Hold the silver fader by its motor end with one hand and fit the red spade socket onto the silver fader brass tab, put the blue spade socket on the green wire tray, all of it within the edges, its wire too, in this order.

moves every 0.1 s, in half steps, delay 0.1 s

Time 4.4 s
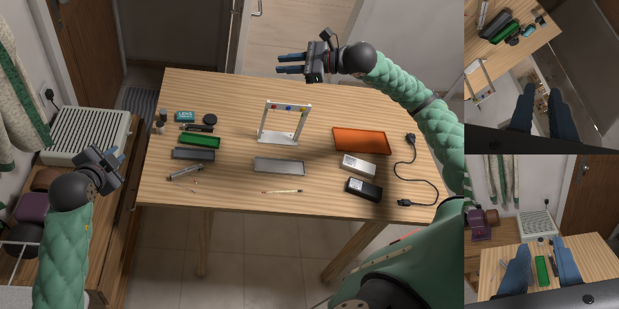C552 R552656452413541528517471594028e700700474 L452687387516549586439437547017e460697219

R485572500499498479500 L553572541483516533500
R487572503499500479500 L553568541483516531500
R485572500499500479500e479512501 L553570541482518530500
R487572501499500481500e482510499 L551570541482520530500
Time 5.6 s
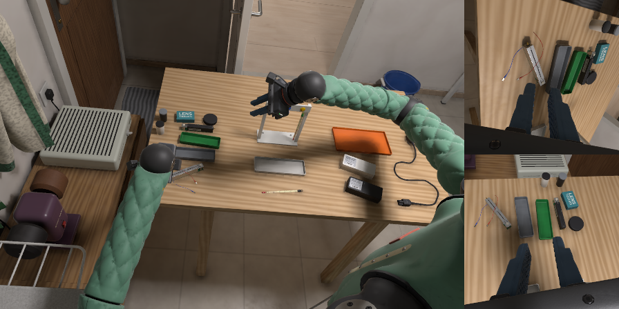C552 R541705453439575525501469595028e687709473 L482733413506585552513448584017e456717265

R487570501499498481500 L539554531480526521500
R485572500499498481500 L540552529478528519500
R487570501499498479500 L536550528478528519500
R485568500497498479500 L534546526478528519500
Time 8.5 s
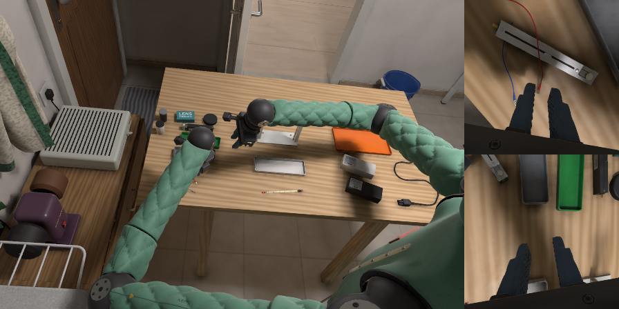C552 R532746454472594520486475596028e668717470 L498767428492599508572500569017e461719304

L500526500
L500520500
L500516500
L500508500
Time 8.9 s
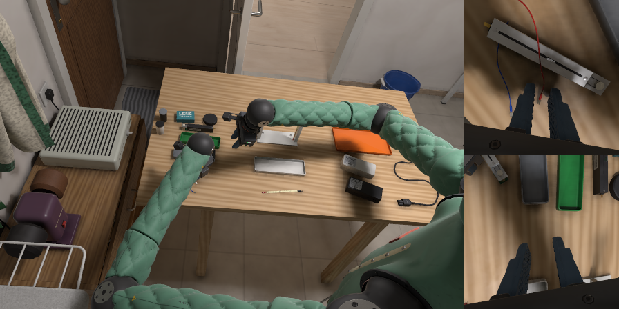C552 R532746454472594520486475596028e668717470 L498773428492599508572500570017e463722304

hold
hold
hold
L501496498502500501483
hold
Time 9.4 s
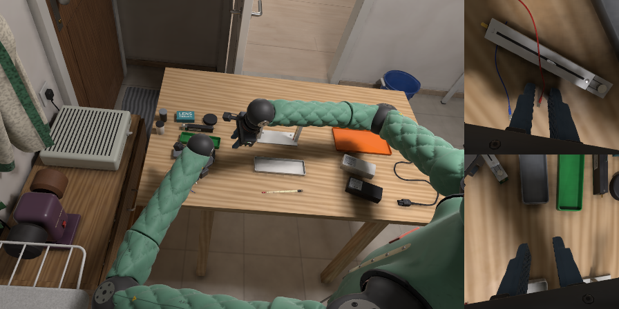C552 R532746454472594520486475596028e668717470 L498774428492599508572500570017e463723303

hold
L502498499
hold
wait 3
L502478499
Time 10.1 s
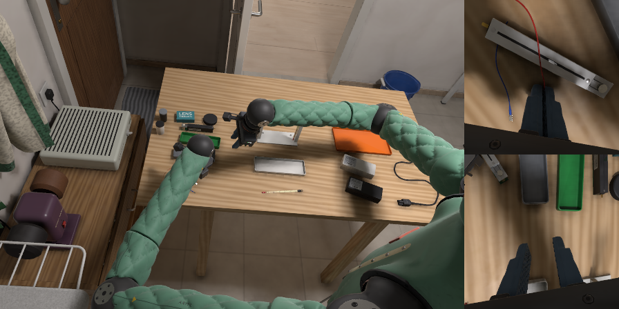C552 R532746454472594520486475596028e668717470 L498774428492599509572500570002e463723303

L502454499
L498428499500496500500
L496418499501490498500
L489432501502478494500
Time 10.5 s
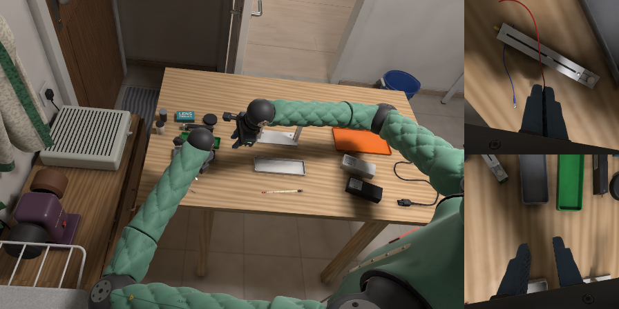C552 R532746454472594520486475596028e668717470 L497764428492599509571499571002e461719304

L481454501503468490500
L472472503503464490500
R501498498 L466478503505462491500e505512497
R493502496498496499500 L462484502505462491500
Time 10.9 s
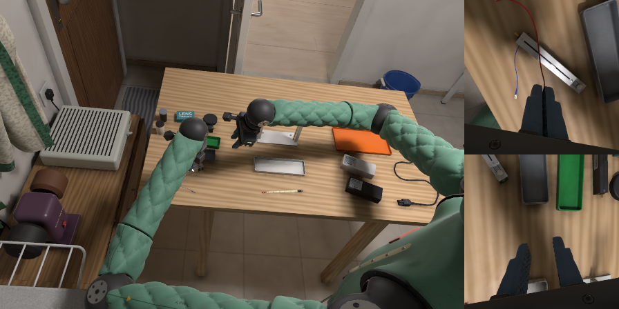C552 R532746454472594520486475596028e668717470 L492755429496599510550493586002e460717303

R482508491494492500500 L460488504503462488500
R467514485490488499500 L457490505503462488500
R455522482488482499500 L453492506503460490500
R444526479486478498500 L451496503503462490500
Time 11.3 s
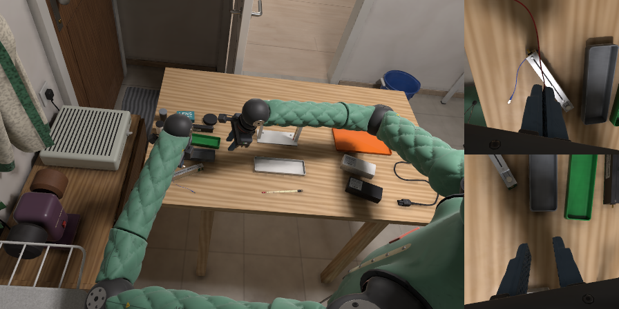C552 R527749452472595514479480596028e665718469 L484753430501599511527489596002e460719301

R438528477482476499500 L451496503503464490500
R436530475481476501500 L453494504503462488500
R440532478483476502500 L453492506501462488500
R453530481485478502500 L457492505501464490500
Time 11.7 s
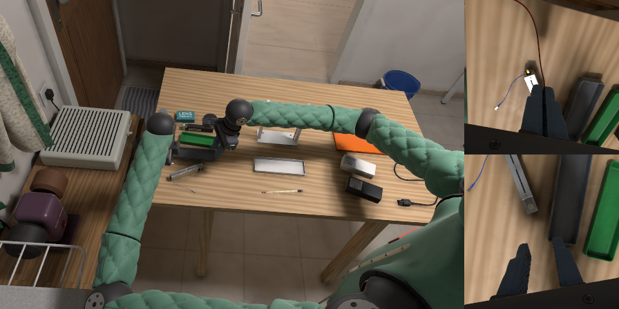C552 R512757447472596495461493592028e652722466 L472753431506599514496486599002e460720299

R465524484487482503500 L464492505500470492500
R478520488489488503500 L474492503500476494500e508510515
R501500502500500500500 L515498498499508504500e505502514
L526502497500518506500
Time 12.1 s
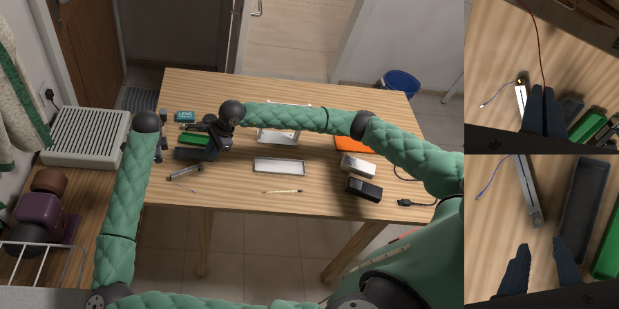C552 R510758446472596491457496590028e650723465 L467752432509599515480487597002e461720299

hold
R502496499
R501496498
hold
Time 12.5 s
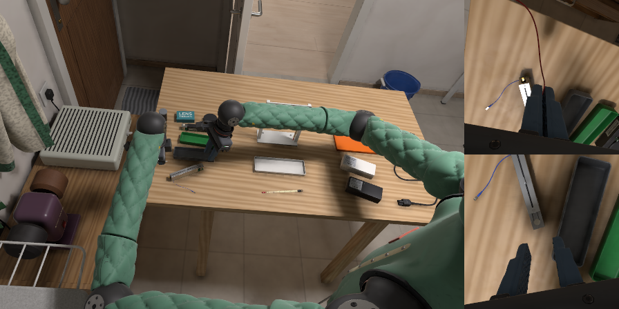C552 R510758446472596491457496590028e650723465 L469753431507599514488487598002e460720299

hold
hold
L502496499
R502498501e493500494 Le505498512
Re493496494 Le507494512
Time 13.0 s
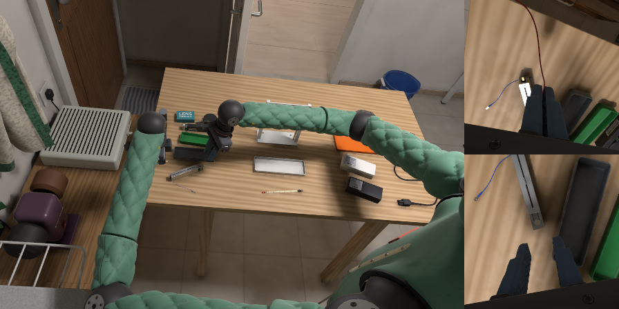C552 R510758446472596491457496590028e650723465 L470753431507599514488487598002e460720299

R502498499e494490492 Le508490510
Re496490493 Le510490511
Re494486490 Le510486511
Re494484490 L504500501e510484511
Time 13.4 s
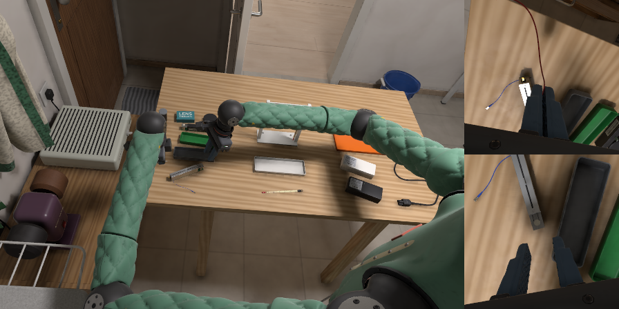C552 R510758446472596491457496590028e650720464 L469753431507599514488487598002e461717298

Re494482490 Le510480511
Re495480488 Le512480509
R502498501e495478488 Le512476509
Re495476486 Le512476509
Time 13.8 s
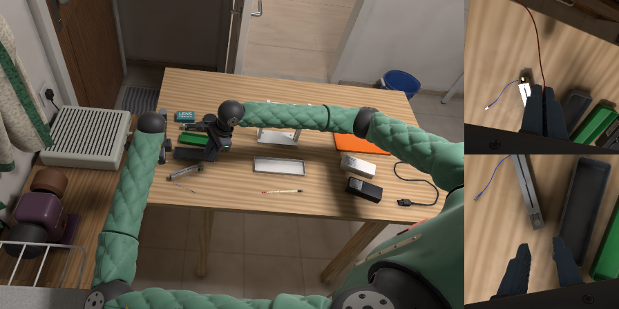C552 R510758446472596491457496590028e651716463 L470753432507599514488487598002e462713298

Re495478486 Le514476510
Re493476486 Le514476510
Re493474488 L502496499e513474512
Re493474488 Le513474512
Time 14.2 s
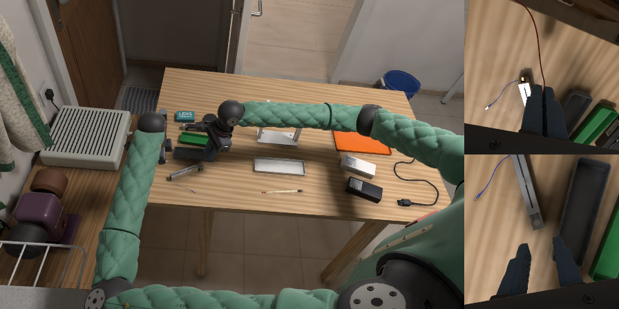C552 R510758446472596491457496590028e651711461 L470753432507599514488487598002e464707297

Re493476486 Le513474512
Re492474485 Le513474514
Re491474487 Le515474514
Re491474487 Le515474514
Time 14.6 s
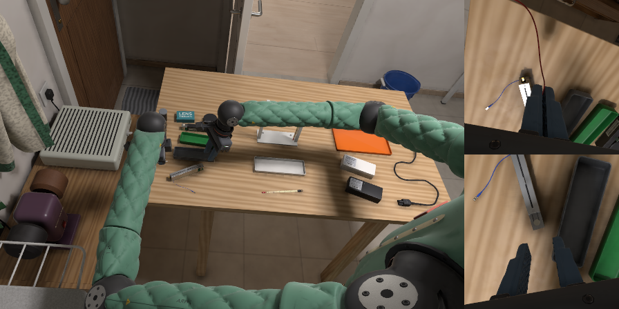C552 R510758446472596491457496590028e652705459 L470753431507599514488487598002e466701296

Re490476485 Le514474516
R502496499e490474485 Le514474516
Re489476487 Le514476516
Re489480489 L502494501e514480516
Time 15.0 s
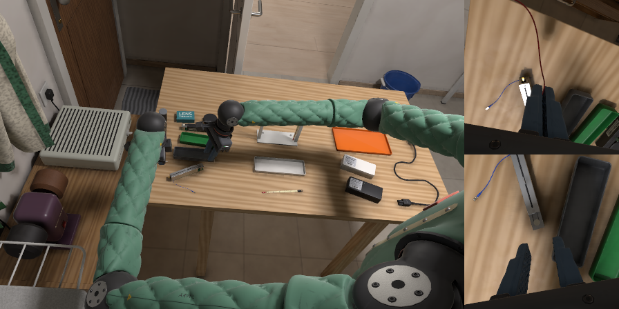C552 R510758446472596491457496590028e652700456 L470753431507599514488487598002e467695296

Re488486491 Le512486518
Re488488491 Le510490517
L502496499
R504494499e489494495 Le508496517
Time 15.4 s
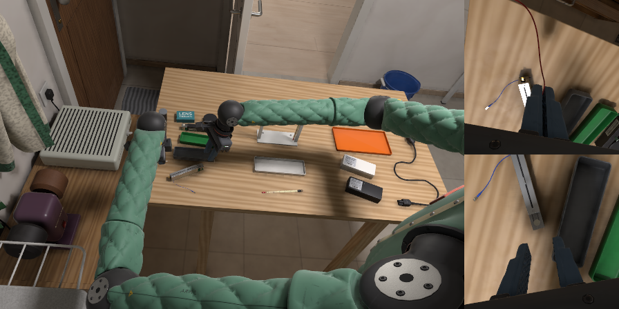C552 R510759446472596491457496590028e652695455 L470753432507599514488486598002e469691297

hold
hold
hold
hold
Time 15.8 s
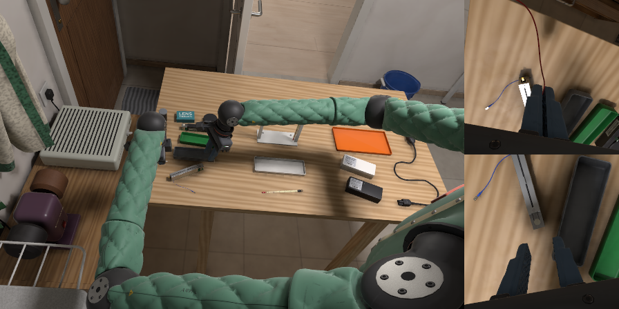C552 R510758446472596491457496590028e652695455 L470753431507599514488487598002e469691296

R500498500 L502494499500498500500
R491510495496496501500 L500494500500496500500
R482522489493492502500 L496494499501494498500
R478532488493490504500 L492494500501492498500
R480534488493492502500 L490494499499490498500
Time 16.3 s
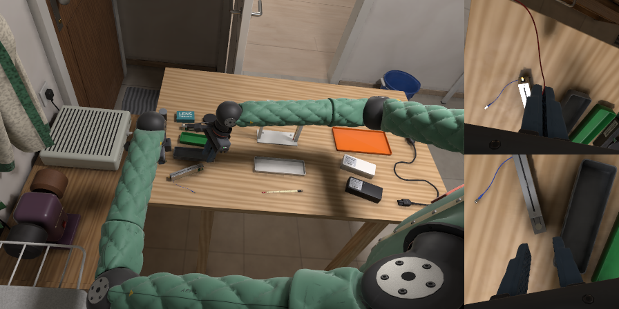C552 R508761445472595488455498589028e650696454 L469753431507599515486487598002e469691296

R486532490 L491494502499488498500
R489530493 L494494500501490496500
R493528494 L496494501501490498500
R495524495 L496494499501492498500
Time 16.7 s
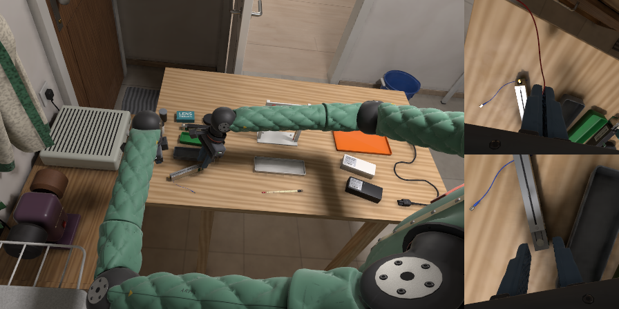C552 R504768443472595484452500588028e646698451 L467752432509599515478487597002e469691296

R499512496
hold
hold
hold
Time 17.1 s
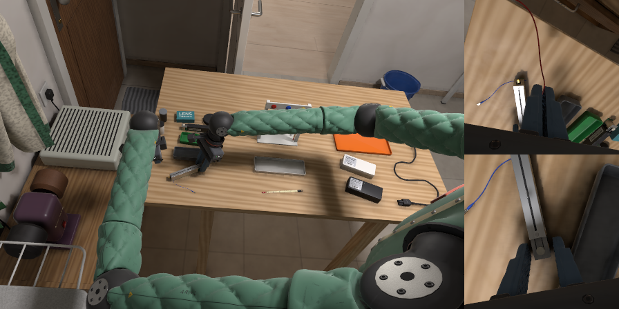C552 R503772442472595484452500588028e644700449 L466752432509598515475487596002e469691296

R502498501
R502498501499500502472
hold
hold
hold
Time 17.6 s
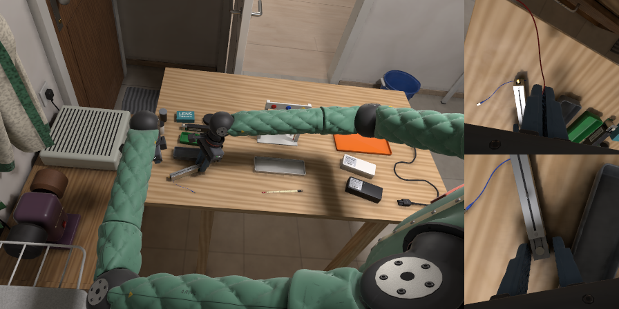C552 R503772443471594484452500588019e645700449 L466752432509598515475487596002e469691296

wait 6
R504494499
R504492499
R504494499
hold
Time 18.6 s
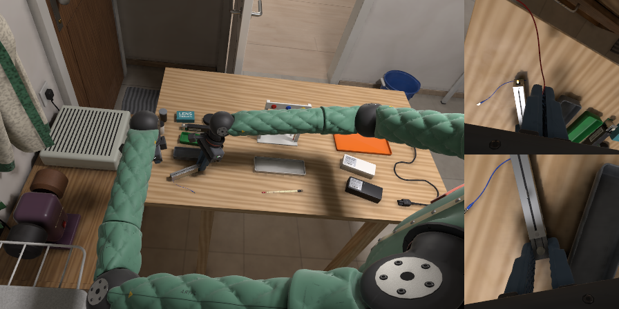C552 R503772443471594484452500588017e645700449 L466752432509598515475487596002e469691296

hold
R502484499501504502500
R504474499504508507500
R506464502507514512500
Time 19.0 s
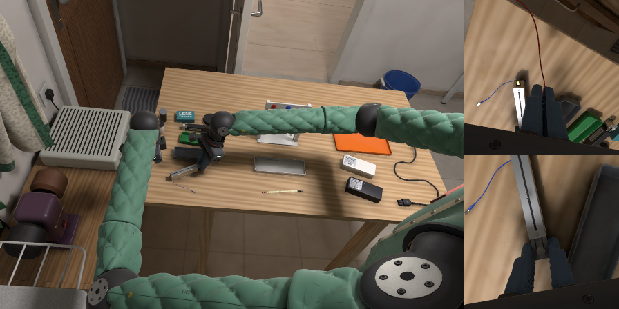C552 R503769443469594486454498589017e647700450 L466752432509598515475487596002e469691296

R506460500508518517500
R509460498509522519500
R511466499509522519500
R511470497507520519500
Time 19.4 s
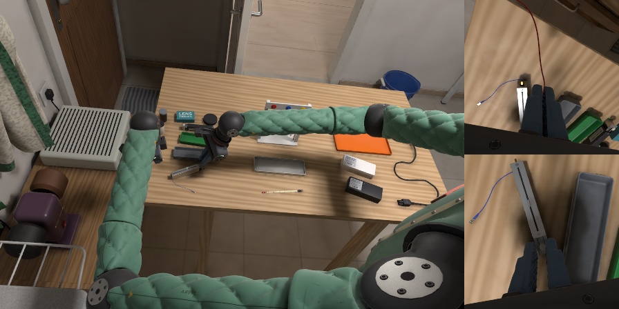C552 R504763443458591496466489593002e653701451 L466752432509598515475487596002e469691296

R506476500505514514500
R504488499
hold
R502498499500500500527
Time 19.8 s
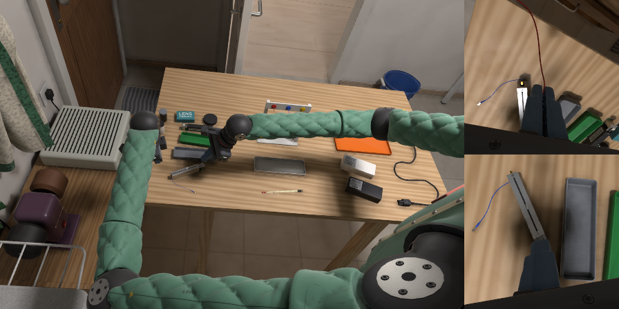C552 R505760442451587502475484595000e659703450 L466752432509598515475487596002e469691296

R502496499
hold
hold
hold
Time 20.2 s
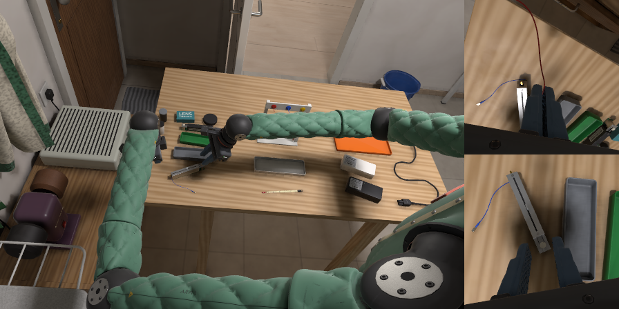C552 R505759442451587502475484595027e659703450 L466752432509598515475487596002e469691296

R502500501499498498500
R502504501497494495500
R503506503494490490500
R505510503492486483500
R503512505491482481500
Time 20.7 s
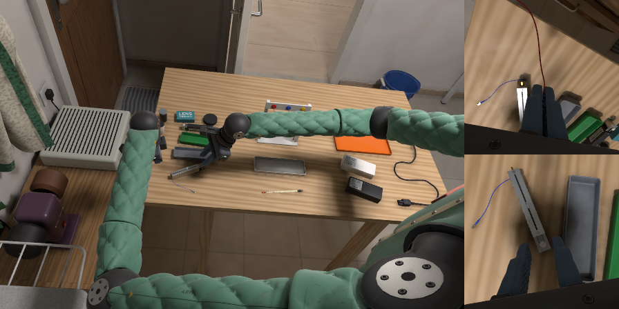C552 R505761443454589498471487595027e657702450 L466752432509598515475487596002e469691296

R503512503491482481500
R503514503492484483500
R501516502495488488500
R499522498496494493500
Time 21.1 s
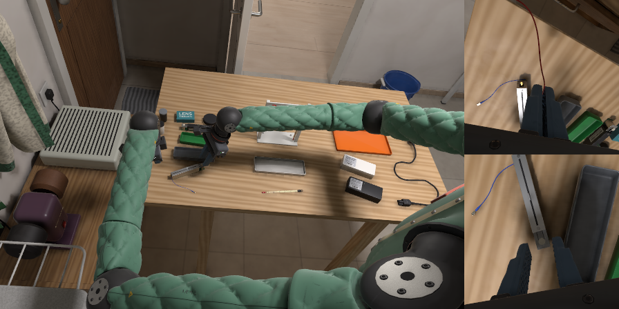C552 R505765444469594487458498591027e649698452 L466752432509598515475487596002e469691296

R495528495499498498500
R495530495
R493528496
R497516497
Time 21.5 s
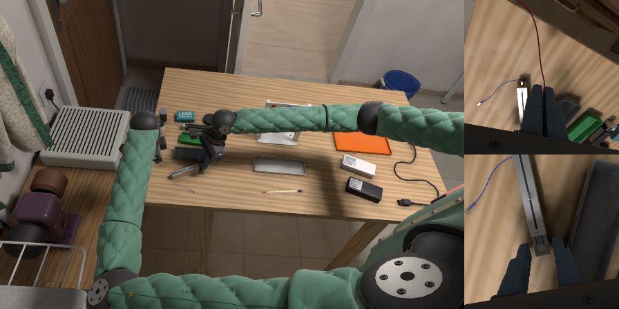C552 R504770443471595486456500590027e646699450 L466752432509598515475487596002e469691296

R499506498
hold
hold
R504496499500500500473
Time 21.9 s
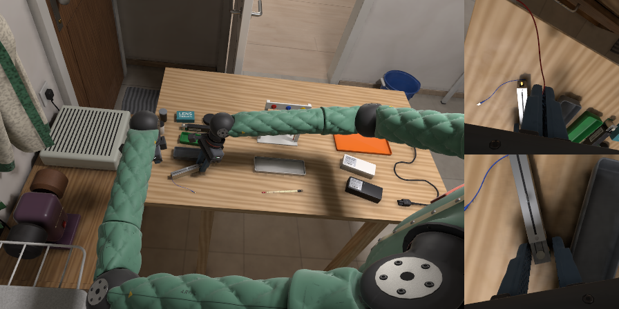C552 R503773443471595486456500590027e645700449 L466752432509598515475487596002e469691296

hold
hold
hold
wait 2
R502486501501504502500
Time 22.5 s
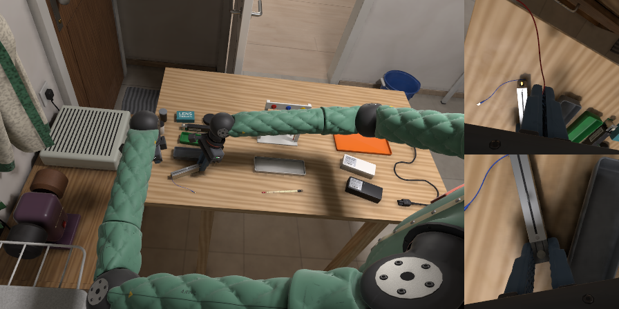C552 R503773443471595486456500590017e645700449 L466752432509598515475487596002e469691296

R502474501504508507500
R502462499507512512500
R503458497508514517500
R503458497509518519500
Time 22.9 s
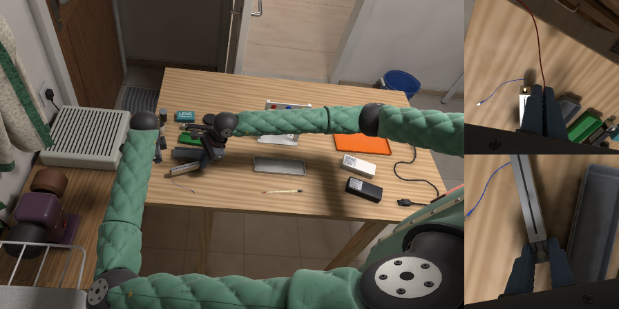C552 R503768443465593491462494592017e648700450 L466752432509598515475487596002e469691296

R503462497509518521500
R503468495507516519500
R503474497505512514500
R495482497504506509500
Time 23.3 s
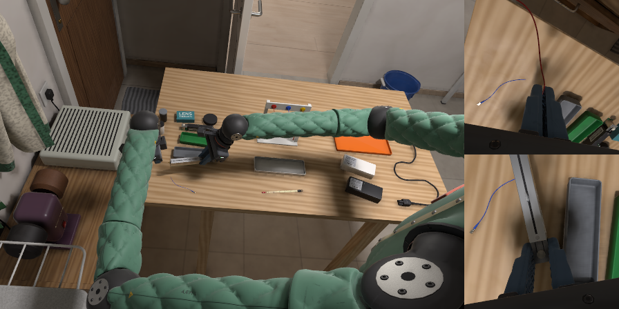C552 R504761442452588501475485596017e656702450 L466752432509598515475487596002e469691296

R489488495
R491494495
hold
hold
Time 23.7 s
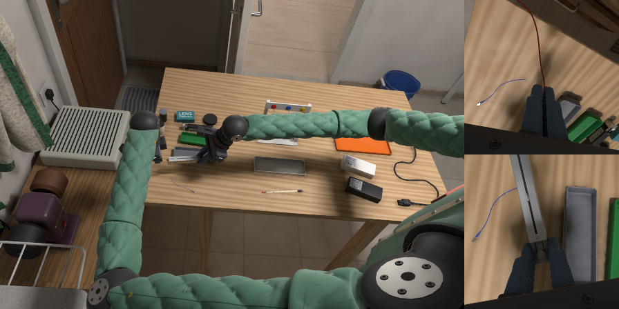C552 R502760442450587503476483596017e656703449 L466752432509598515475487596002e469691296

hold
R504494499499502502500 L507496498
R502496499 L511498499
R502496499500500500500 L511500499
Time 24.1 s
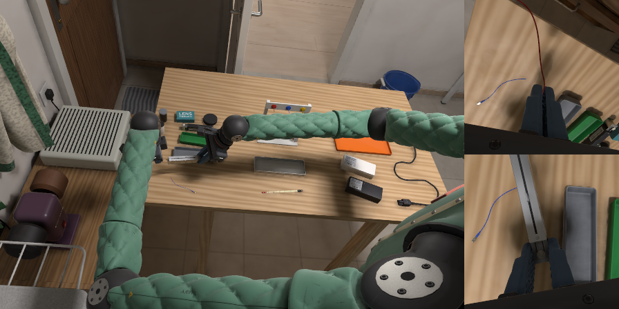C552 R502759442450586503477483596017e656703449 L466752432509598515475487596002e469691296

L510498501
R502496501
hold
hold
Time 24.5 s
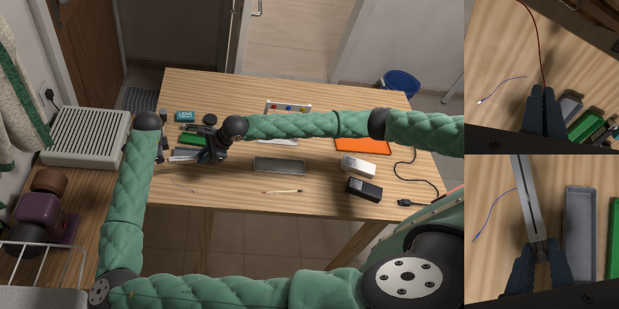C552 R502759442450587503477483596017e656703449 L468752432509598515475487596002e469691296

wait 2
L504498499
L504498501
L506498502
L508498502
L512498501
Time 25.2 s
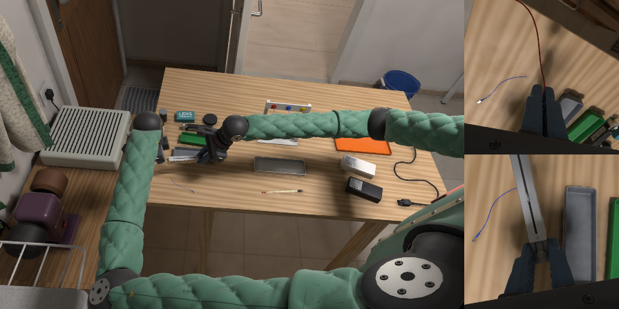C552 R502759442450587503477483596017e656703449 L468752432509598515475487596002e470691296

L514498502
L518500503501500498500
L522500504501502496500
L525500507502502494500
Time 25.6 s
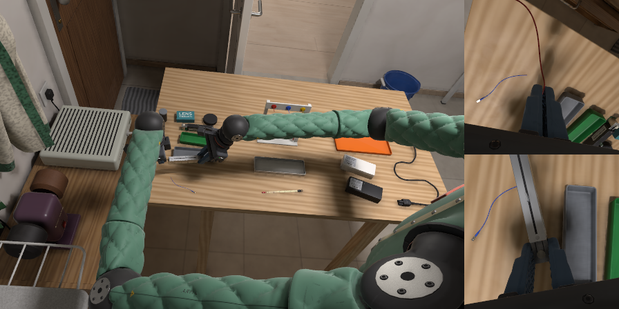C552 R503760442450587503477483596017e656703449 L469753432509598516474487596002e470692297

L527500507
hold
L520500503
hold
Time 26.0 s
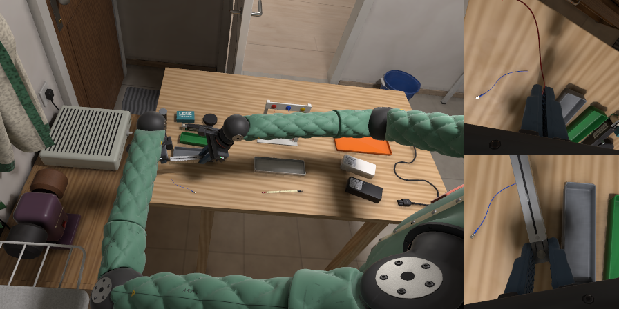C552 R503760442451587503477483596017e656703449 L471753433510598516474487596002e470692297

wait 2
L508498500
L501496498500500500500
L497494497499500502500
L495496497
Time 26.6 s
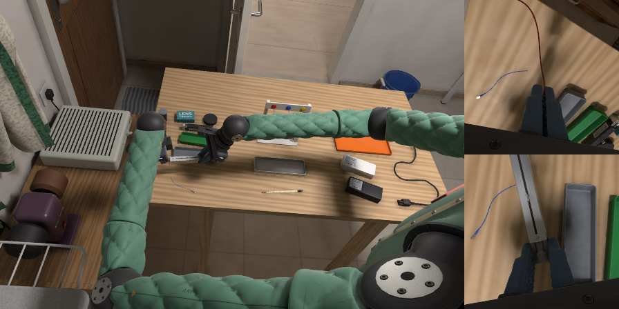C552 R502760442451587503477483596017e656703449 L470753433510598516474487596002e470692297

hold
hold
hold
L500496500499500502515
hold
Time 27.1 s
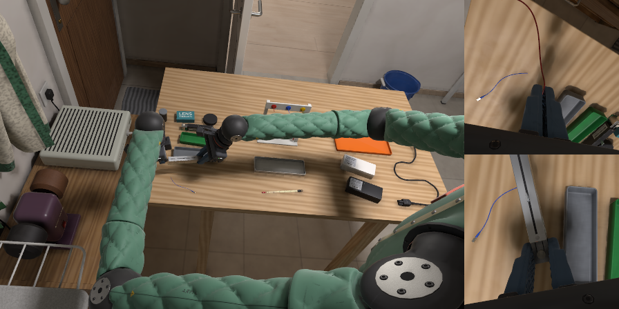C552 R502759442450587503477483596017e655703449 L470753432510598516475487596002e470692297

hold
hold
hold
L504496499
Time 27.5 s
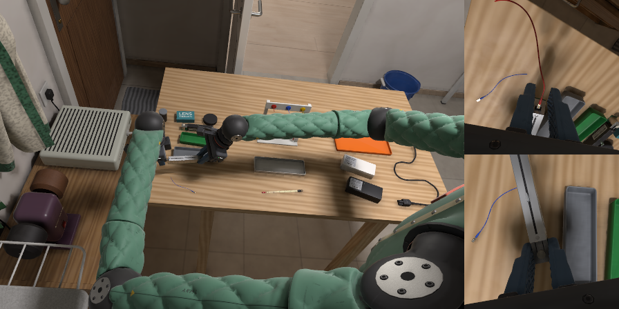C552 R502759442450587503477483596017e656703449 L469753432509598516475487596017e470692297

L504494499
L501480496
L500462492
L506456485503508505500
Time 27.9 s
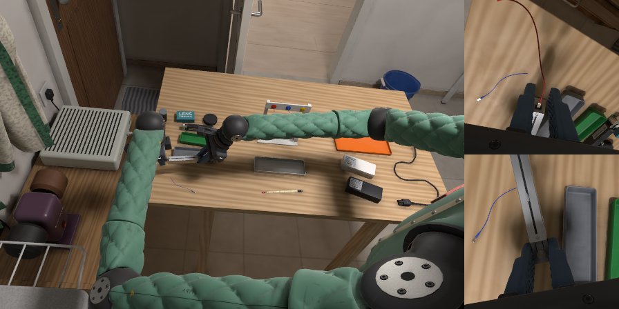C552 R502759442450587503477483596017e656703449 L469751432509598516475487596017e469690296

L516464477505518512500
R507502498498502499500 L526476472506526516500
R513508499495504495500 L529486470505530518500
R521514499492508492500 L529492469507532519500
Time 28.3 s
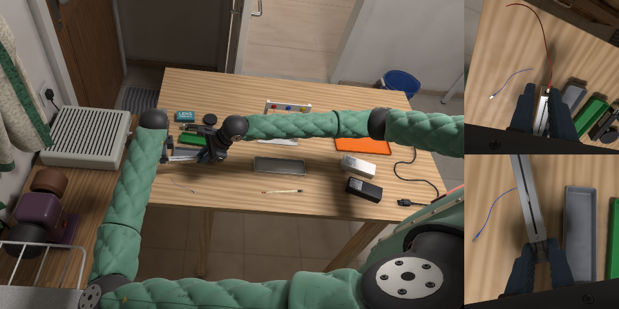C552 R502760442450587503477484596017e656703449 L472745428504598518486483598017e466688291

R527518501490510489500 L529494469507532520500
R531526500490512485500 L531492471505532520500e497500481
R533528501488514482500 L533492470503532521500
R525526500490512485500 L531492471503532521500
